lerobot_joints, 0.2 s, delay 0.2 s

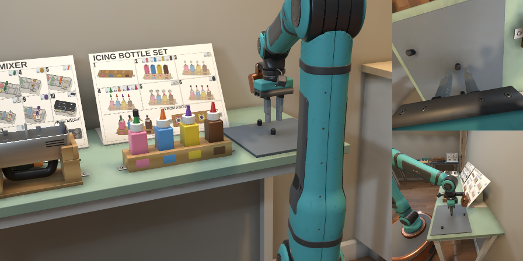R joints 41 -9 119 0 70 -18, 422 -317 65, 0 0 -100, 38 92 0, 28. Camera -494 848 506, 70 -64 -31, -68 -73 -4
{"j1.pos": 41.2, "j2.pos": -9.4, "j3.pos": 119.3, "j4.pos": -0.2, "j5.pos": 70.1, "j6.pos": -18.5, "grip.pos": 25}

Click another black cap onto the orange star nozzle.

{"j1.pos": 41.1, "j2.pos": -9.2, "j3.pos": 120.0, "j4.pos": -0.2, "j5.pos": 69.3, "j6.pos": -18.5, "grip.pos": 25}
